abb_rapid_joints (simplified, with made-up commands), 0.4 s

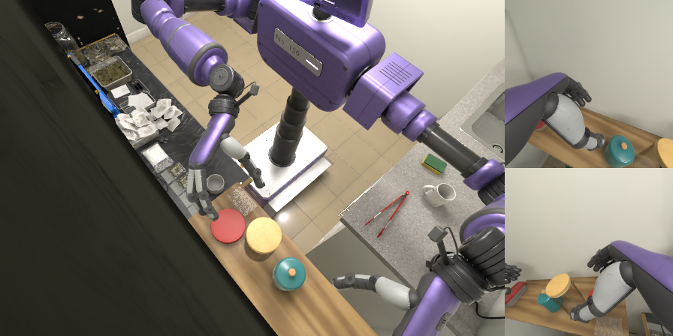R joints 112 9 -90 100 -129 54 -44, 725 313 536, 7 82 -57, 100 -8 1, 140, tips 26 -1 218, 37 165 220, 7 165 219, -22 166 213, -48 167 187. L joints 5 92 29 101 89 -67 65, 733 713 568, 39 -51 -76, -79 -61 0, 112, tips 26 -13 218, 37 -151 220, 7 -151 219, -22 -152 213, -49 -156 191. Torso joints 434. Camera 911 526 1290, -34 -30 -89, -75 66 6
T_ROB_R: MoveAbsJ [111.5,9.0,-89.6,100.2,-128.9,53.6,-44.4], v10, fine, tool0;
T_ROB_R: g_MoveTo 140.2;
T_ROB_R: Set_thumb [26.4,-1.3,217.7];
T_ROB_R: Set_index [36.6,165.1,219.6];
T_ROB_R: Set_middle [6.6,165.1,219.4];
T_ROB_R: Set_ring [-22.1,165.7,213.1];
T_ROB_R: Set_little [-48.2,167.4,186.7];
T_ROB_L: MoveAbsJ [4.8,92.0,28.6,101.4,89.1,-66.6,64.9], v10, fine, tool0;
T_ROB_L: g_MoveTo 111.9;
T_ROB_L: Set_thumb [26.3,-12.7,217.7];
T_ROB_L: Set_index [37.0,-150.6,219.6];
T_ROB_L: Set_middle [6.7,-151.0,219.3];
T_ROB_L: Set_ring [-21.6,-151.7,212.9];
T_ROB_L: Set_little [-48.6,-155.8,191.3];
Set_torso [434.5];

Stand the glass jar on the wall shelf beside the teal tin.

T_ROB_R: MoveAbsJ [112.3,11.5,-89.1,101.6,-126.2,53.2,-46.8], v80, fine, tool0;
T_ROB_R: g_MoveTo 140.0;
T_ROB_R: Set_thumb [26.0,-2.1,217.7];
T_ROB_R: Set_index [36.5,164.6,219.5];
T_ROB_R: Set_middle [6.7,165.3,219.4];
T_ROB_R: Set_ring [-22.1,166.0,213.0];
T_ROB_R: Set_little [-48.0,167.3,187.4];
T_ROB_L: MoveAbsJ [4.9,91.8,28.6,101.3,89.1,-66.7,64.7], v10, fine, tool0;
T_ROB_L: g_MoveTo 112.1;
T_ROB_L: Set_thumb [26.4,-12.2,217.8];
T_ROB_L: Set_index [37.0,-151.5,219.5];
T_ROB_L: Set_middle [6.7,-151.2,219.4];
T_ROB_L: Set_ring [-21.6,-152.4,212.8];
T_ROB_L: Set_little [-48.3,-154.9,191.3];
